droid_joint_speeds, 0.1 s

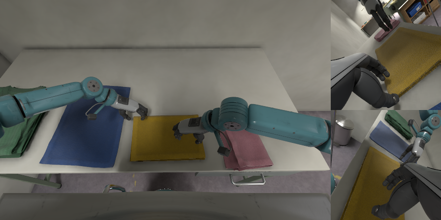R joints 48 44 -77 121 50 -56 4, 333 -86 887, -3 -8 -100, 34 94 -9, 52, tips 15 13 124, 21 80 125, 4 80 125. L joints 61 39 -88 78 114 -43 -74, 450 131 843, 1 -12 -99, -3 99 -12, 44, tips 15 -17 124, 21 -76 125, 4 -77 125. Torso joints 382. Base. Head 0 57. Camera 114 0 1425, 54 0 -84, 0 -100 0

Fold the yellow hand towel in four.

[0.00, 0.00, 0.00, 0.00, 0.00, 0.00, 0.00, 0.46, 0.000, 0.000, 0.000, 0.000, 0.000, 0.000, 0.000, 0.000, 0.000, -0.07, -0.05, 0.02, -0.09, 0.01, 0.01, -0.07, 0.53, 0.000, 0.000, 0.000, 0.000, 0.000, 0.000, 0.000, 0.000, 0.000, 0.000, 0.000, 0.000, 0.00, 0.00, 0.00]
